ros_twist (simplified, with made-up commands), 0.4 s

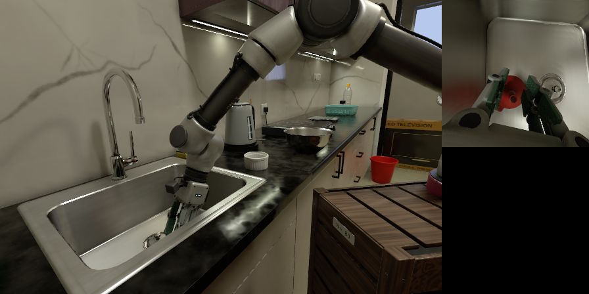R 386 618 92, -20 37 -91, 87 49 0, 35. Camera -131 533 452, 97 -8 -25, -9 -99 -5

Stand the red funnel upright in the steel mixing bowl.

twist: {linear: {x: 0.004, y: -0.001, z: 0.016}, angular: {x: 0.00, y: 0.00, z: -0.01}}
gripper: {position: 0.013}
